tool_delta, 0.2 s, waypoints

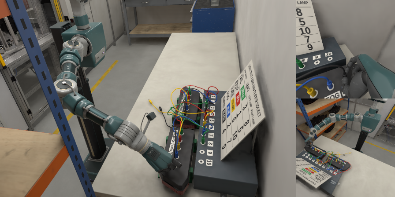R 34 696 594, 48 82 32, 57 -1 -82, 1, tips 17 35 106, 20 57 108, 7 45 63, -10 43 55, -22 42 50. Base. Camera 788, -5 55 83, 100 10 0

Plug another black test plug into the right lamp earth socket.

R497500504500500500499t501509496i500491495m500500500r500500500l500500500 B500500500
